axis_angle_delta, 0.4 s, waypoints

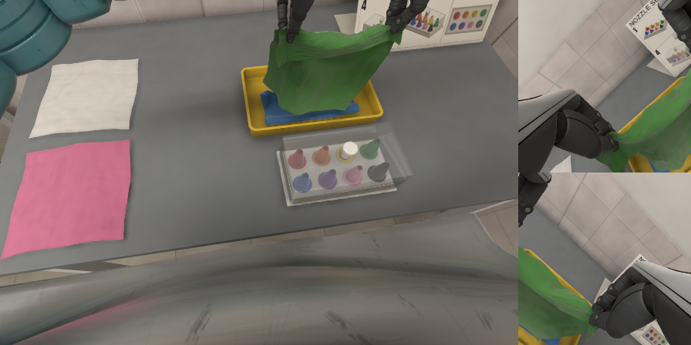R 486 -295 268, 5 0 -100, 100 -1 5, 0, tips 16 34 124, 22 46 124, 5 44 124. L 489 -115 268, 5 0 -100, -100 1 -5, 0, tips 16 -38 125, 21 -50 126, 5 -48 125. Base. Head -9 66. Camera 118 -9 545, 40 -6 -91, -15 -99 0

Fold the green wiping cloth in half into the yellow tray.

right position: 0.1 -0.2 -0.1; thumb: 0.2 3.0 -1.4; index: -0.4 -2.0 -1.0; middle: 0.1 -0.7 -0.5
left position: 0.1 0.1 -1.0; thumb: 0.4 -3.5 -1.8; index: -0.3 2.3 -1.2; middle: 0.0 1.1 -0.7
base: 0.0 0.0 0.0
head: -0.1 0.0
